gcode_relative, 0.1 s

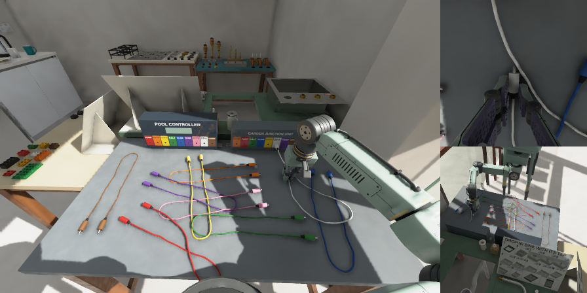R 683 -254 21, 19 -1 -98, -7 -100 0, 13. Base. Camera 241 2 517, 78 2 -63, 2 -100 0

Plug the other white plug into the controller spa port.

G91 G1 X0.1 Y0.1 Z9.9 A0.0 B0.0 C0.0 S0.2
